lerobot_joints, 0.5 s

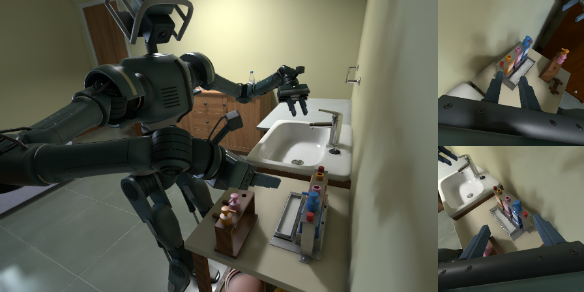R joints 60 76 -60 105 -57 47 -48, 499 -257 285, 43 73 -53, 86 -50 0, 80. L joints 34 54 -22 110 -87 63 -29, 502 195 285, 42 -73 -53, -87 -49 -1, 30. Torso joints 446. Base. Camera 636 -655 546, -45 79 -42, 88 46 -8
{"right_j1.pos": 59.8, "right_j2.pos": 76.2, "right_j3.pos": -59.5, "right_j4.pos": 104.8, "right_j5.pos": -57.1, "right_j6.pos": 46.9, "right_j7.pos": -48.4, "right_grip.pos": 73, "left_j1.pos": 34.4, "left_j2.pos": 54.5, "left_j3.pos": -21.9, "left_j4.pos": 109.8, "left_j5.pos": -86.7, "left_j6.pos": 63.2, "left_j7.pos": -29.3, "left_grip.pos": 27, "t1.pos": 445.7, "forward.pos": 0.0, "left.pos": 0.0, "turn_left.pos": 0.0}

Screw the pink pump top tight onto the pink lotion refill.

{"right_j1.pos": 65.3, "right_j2.pos": 73.0, "right_j3.pos": -62.5, "right_j4.pos": 108.6, "right_j5.pos": -69.7, "right_j6.pos": 57.4, "right_j7.pos": -37.7, "right_grip.pos": 42, "left_j1.pos": 34.6, "left_j2.pos": 53.9, "left_j3.pos": -23.0, "left_j4.pos": 112.0, "left_j5.pos": -88.8, "left_j6.pos": 62.4, "left_j7.pos": -26.5, "left_grip.pos": 27, "t1.pos": 445.7, "forward.pos": 0.0, "left.pos": 0.0, "turn_left.pos": 0.0}
